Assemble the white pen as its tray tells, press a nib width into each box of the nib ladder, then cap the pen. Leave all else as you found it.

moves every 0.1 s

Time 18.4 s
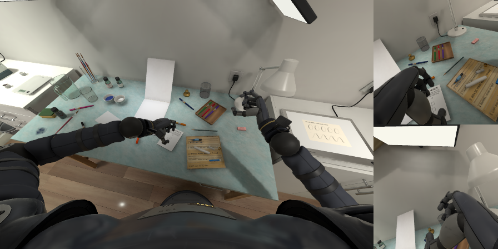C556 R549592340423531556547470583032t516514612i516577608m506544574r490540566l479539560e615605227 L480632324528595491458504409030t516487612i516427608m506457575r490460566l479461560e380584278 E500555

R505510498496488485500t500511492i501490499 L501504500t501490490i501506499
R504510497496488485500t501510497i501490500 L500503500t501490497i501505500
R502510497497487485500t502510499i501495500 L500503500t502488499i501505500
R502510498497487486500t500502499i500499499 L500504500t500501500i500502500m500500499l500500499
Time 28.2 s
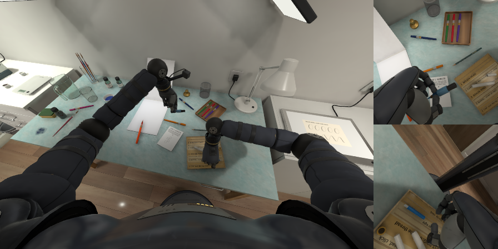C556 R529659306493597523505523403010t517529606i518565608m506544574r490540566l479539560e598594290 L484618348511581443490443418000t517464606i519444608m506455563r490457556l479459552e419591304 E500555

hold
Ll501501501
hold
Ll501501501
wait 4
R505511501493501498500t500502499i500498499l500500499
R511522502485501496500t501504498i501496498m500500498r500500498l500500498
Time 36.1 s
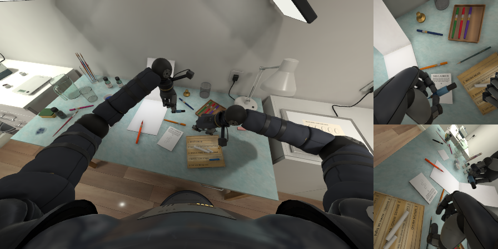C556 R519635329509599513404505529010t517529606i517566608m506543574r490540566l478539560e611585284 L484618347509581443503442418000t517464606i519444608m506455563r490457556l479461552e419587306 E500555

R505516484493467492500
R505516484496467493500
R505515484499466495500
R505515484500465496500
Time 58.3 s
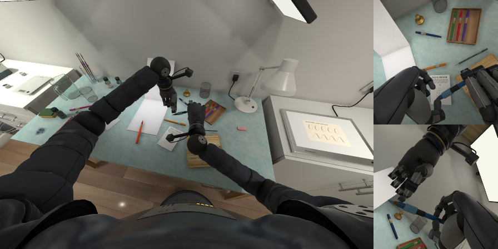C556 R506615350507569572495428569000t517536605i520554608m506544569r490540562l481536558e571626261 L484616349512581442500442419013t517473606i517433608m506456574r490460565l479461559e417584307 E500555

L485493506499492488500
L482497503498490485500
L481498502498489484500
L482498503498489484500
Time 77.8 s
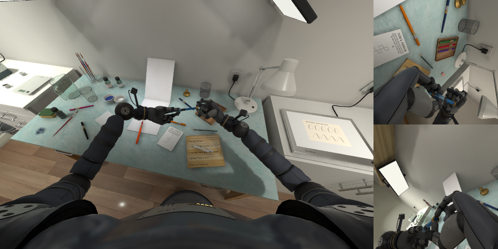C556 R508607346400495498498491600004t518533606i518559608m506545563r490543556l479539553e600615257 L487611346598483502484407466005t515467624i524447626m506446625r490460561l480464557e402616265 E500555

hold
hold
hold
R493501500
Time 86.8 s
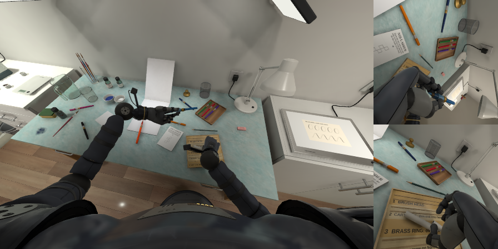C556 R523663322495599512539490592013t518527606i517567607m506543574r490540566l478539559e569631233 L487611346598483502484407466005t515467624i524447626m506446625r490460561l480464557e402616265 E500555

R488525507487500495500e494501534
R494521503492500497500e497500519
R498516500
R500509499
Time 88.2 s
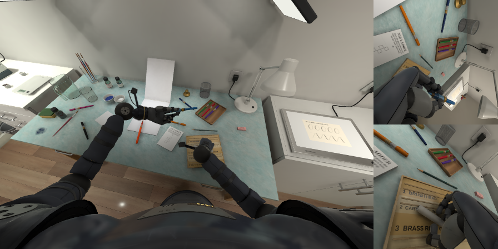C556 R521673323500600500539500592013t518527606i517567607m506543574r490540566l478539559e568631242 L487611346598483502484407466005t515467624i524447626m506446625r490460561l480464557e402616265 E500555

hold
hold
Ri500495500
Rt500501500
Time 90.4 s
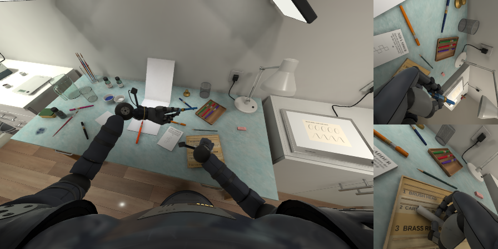C556 R521673323500600500539500592003t518534606i518558608m507545563r490542557l478541552e568631242 L487611346598483502484407466005t515467624i524447626m506446625r490460561l480464557e402616265 E500555

hold
hold
R500496500
R500491500
R500483500
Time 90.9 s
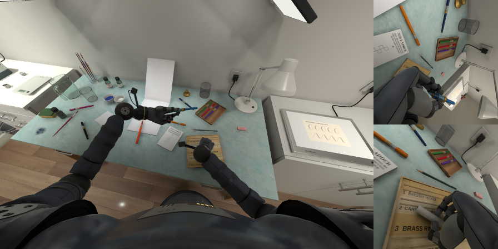C556 R521671323500600500539500592003t518534606i518558608m507545563r490542556l478542551e568631242 L487611346598483502484407466005t515467624i524447626m506446625r490460561l480464557e402616265 E500555

R500475501501499500500
R503464506504497498500
R505455511509494495500e510497514
R507452515512492493500e514495517
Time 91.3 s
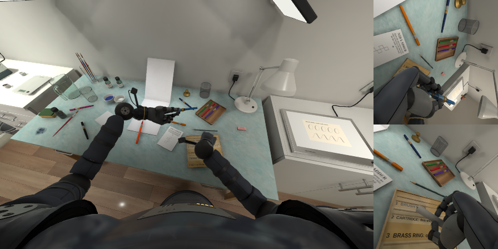C556 R522657326503600507534492594003t518534606i518558608m507545563r490542556l478542551e569630245 L487611346598483502484407466005t515467624i524447626m506446625r490460561l480464557e402616265 E500555

R508454516513490492500e515494517
R508455517514490492500e517493516
R508456517515490492500e518492516
R508456517515490493500e519491516
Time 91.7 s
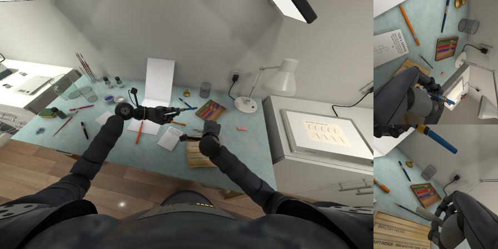C556 R526637334513595528518470594003t518534606i518558608m507545563r490542556l478542551e577627252 L487611346598483502484407466005t515467624i524447626m506446625r490460561l480464557e402616265 E500555

R509456517515490493500e520490516
R509456518515490494500e521488515
R509456518515490494500e522486514
R509456517515490495500e523485513
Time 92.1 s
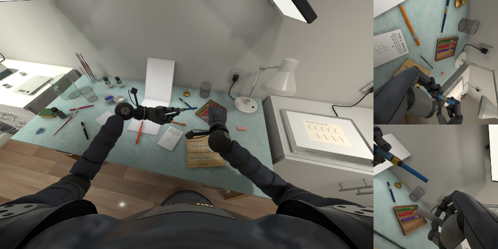C556 R530617342516585551500449586003t518534606i518558608m507545563r490542556l478542551e586622259 L487611346598483502484407466005t515467624i524447626m506446625r490460561l480464557e402616265 E500555

R506459516515491495500e521486512 L500500500
R494474511510494497500e505494511
R482491505505497499500e489502509
R484499501
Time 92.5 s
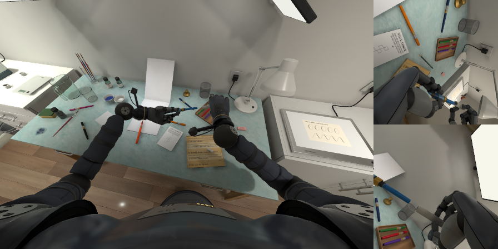C556 R527606347514576564490437577003t518534606i518558608m507545563r490542556l478542551e588619264 L487611346598483502484407466005t515467624i524447626m506446625r490460561l480464557e402616265 E500555

hold
R500501500
hold
hold
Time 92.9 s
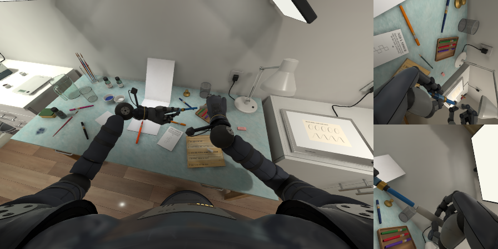C556 R526606348514575564490436577003t518534606i518558608m507545563r490542556l478542551e587620264 L487611346598483502484407466005t515467624i524447626m506446625r490460561l480464557e402616265 E500555

hold
Rr500501500l501499501
hold
hold
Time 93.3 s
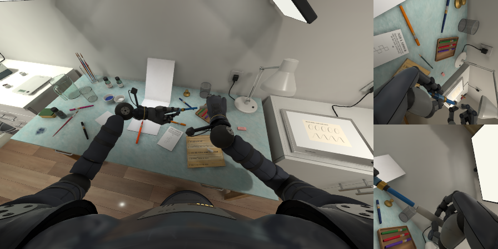C556 R526606347514575564490436577003t518534606i518558608m507545563r490543556l479541552e587620264 L487611346598483502484407466005t515467624i524447626m506446625r490460561l480464557e402616265 E500555

Rl501499501
hold
hold
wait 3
R497500501500497501500
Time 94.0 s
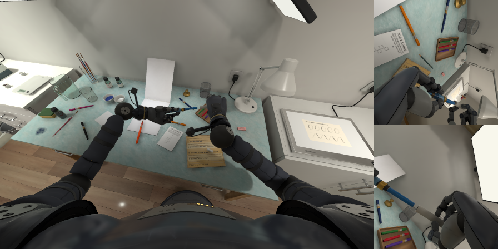C556 R526606347514575564490436577003t518534606i518558608m507545563r490543556l479540552e587620264 L487611346598483502484407466005t515467624i524447626m506446625r490460561l480464557e402616265 E500555

R493500501499495502500
R493501501
R493501500
R490502500
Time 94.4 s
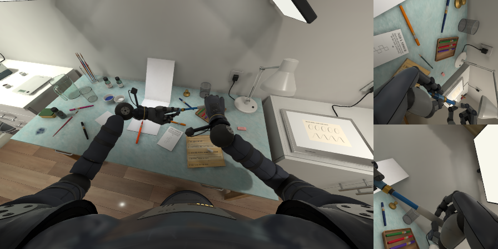C556 R523606348510576564488437577003t518534606i518558608m507545563r490543556l479540552e586620265 L487611346598483502484407466005t515467624i524447626m506446625r490460561l480464557e402616265 E500555

R485502500
R481503500
R480504500
R480504499
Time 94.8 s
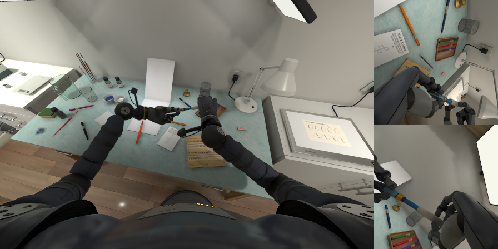C556 R517607348510576564488437577003t518534606i518558608m507545563r490543556l479540552e579622266 L487611346598483502484407466005t515467624i524447626m506446625r490460561l480464557e402616265 E500555

R481503499
R488501500
R496500500
hold
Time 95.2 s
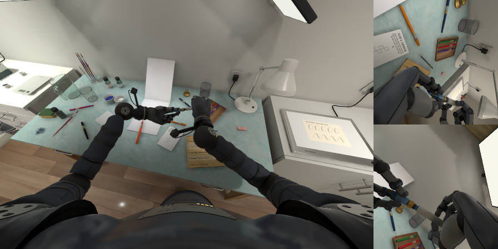C556 R510608348510576564488437577003t518534606i518558608m507545563r490543556l479540552e574623267 L487611346598483502484407466005t515467624i524447626m506446625r490460561l480464557e402616265 E500555

hold
hold
R499500500
R498501499e501499502
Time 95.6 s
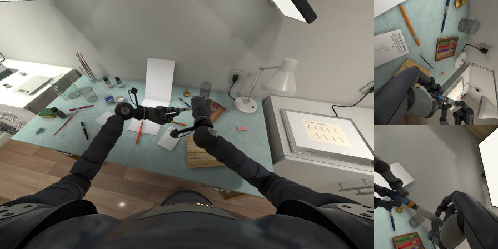C556 R510608348510576564488437577003t518534606i518558608m507545563r490543556l479540552e574623267 L487611346598483502484407466005t515467624i524447626m506446625r490460561l480464557e402616265 E500555

R498501499
R499501499
R499501500
R499501501
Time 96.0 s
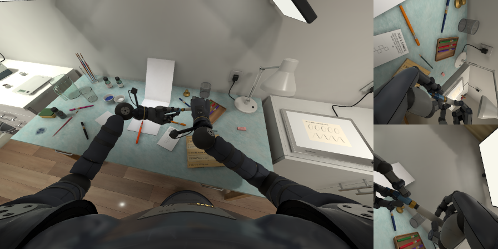C556 R510609348510576564488437577003t518534606i518558608m507545563r490543556l479540552e574623267 L487611346598483502484407466005t515467624i524447626m506446625r490460561l480464557e402616265 E500555

R499499501
R500498501
R500498499
hold
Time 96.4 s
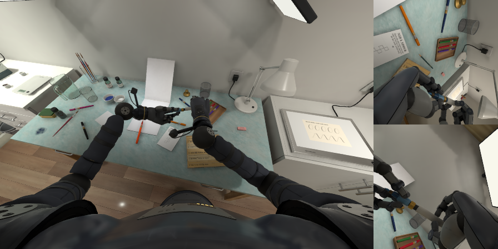C556 R509608348510576564488437577003t518534606i518558608m507545563r490543556l479540552e574623268 L487611346598483502484407466005t515467624i524447626m506446625r490460561l480464557e402616265 E500555

R500500498
R499501499
R498502500
R496501501
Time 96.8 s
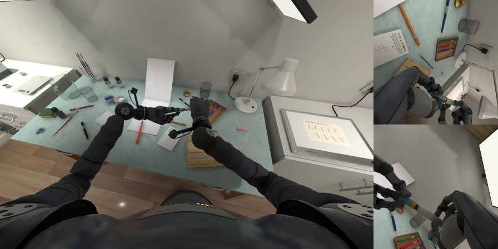C556 R509609348510576564488437577003t518534606i518558608m507545563r490543556l479540552e574623267 L487611346598483502484407466005t515467624i524447626m506446625r490460561l480464557e402616265 E500555

hold
hold
hold
R501500501493501500500 L500500500510498500500
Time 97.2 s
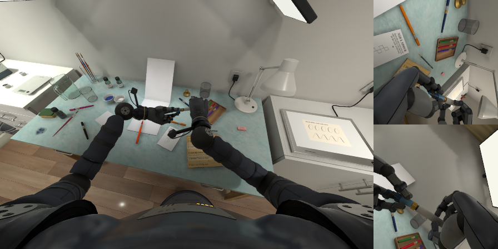C556 R508609348510577563488438577003t518533606i518558608m507545563r490543556l479540552e573623268 L487611346598483502485408464005t515467624i524447626m506446625r490460561l480464557e402616265 E500555

R500500501486503500500 L500500500519496500500
R499499501483503500500 L500500500523496500500
R499499501482503500500 L499499500523496500500
R500499501482503500500 L500500500523496500500
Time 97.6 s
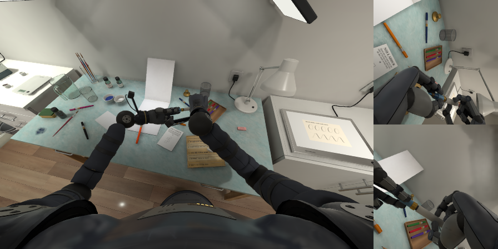C556 R508609347512590541492459591003t518533606i518558608m507545563r490543556l479540552e565622274 L487611346598482502488425435005t515467624i524447626m506446625r490460561l480464557e404620258 E500555

R500499501483503500500e480491519 L501500500523495500500
R500500500483503499500 L500499500523495500500
R500500500484503499500 L500500500521496500500
R499499500490502500500 L500500500513497500500
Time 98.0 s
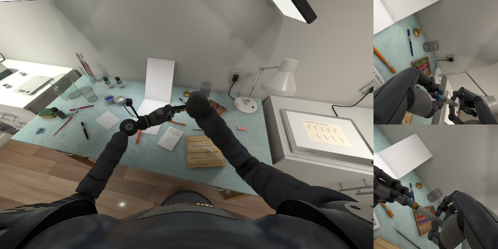C556 R508609347514597519496482598003t518533606i518558608m507545563r490543556l479540552e556619281 L487611346598481503493449414005t515467624i524447626m506446625r490460561l480464557e408623251 E500555

L500500500
R500500500 L500500500501500500500
R500500500500500500500
hold
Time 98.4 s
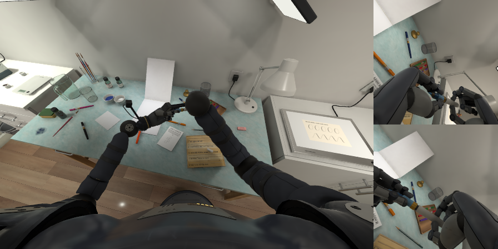C556 R508609347514598517496483599003t518533606i518558608m507545563r490543556l479540552e555618282 L486611347598481503493451413005t515467624i524447626m506446625r490460561l480464557e409624250 E500555

R500500500t500504498i501496498l500499501
Rt500501499i500498499
Rt500499500i500501500l500501500
Rt500497500i500502500l500501500
Rt500496501i500503500
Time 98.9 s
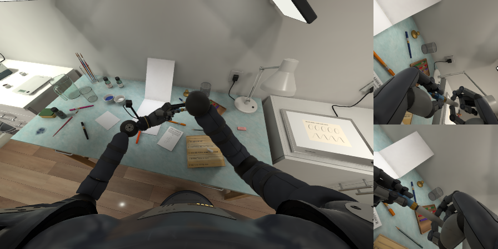C556 R508609347514598517496483598004t518533606i518559608m507545563r490543556l479540552e555618282 L487611347598481503493451413005t515467624i524447626m506446625r490460561l480464557e409624250 E500555

Rt500495500i499504500
Rt500495501i499508500m500499505r500498503l501499502
Rt499496500m500498507r500499503l501499504
Rm500498507r500498506l500499503
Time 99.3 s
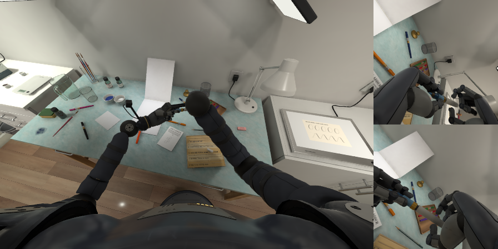C556 R508609347514598517496483598014t518526607i517567608m507543567r490542559l479540554e555618282 L487611347598481503493451413005t515467624i524447626m506446625r490460561l480464557e409624250 E500555

Rm500500506
Rm500501504l500500502
Rm500501503r500500502
Rr500500502
